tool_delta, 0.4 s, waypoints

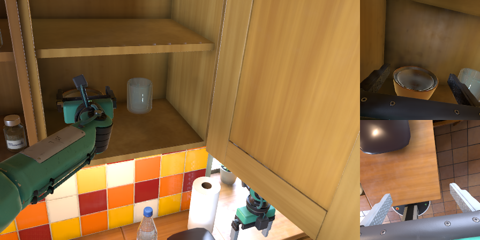R 280 776 709, 0 100 0, 92 0 40, 110. L -225 351 777, -34 -1 94, 94 0 34, 110. Camera 1041, 4 47 88, 100 -8 0

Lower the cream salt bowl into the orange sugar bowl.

R500500500500500500500 L511505337500501500500
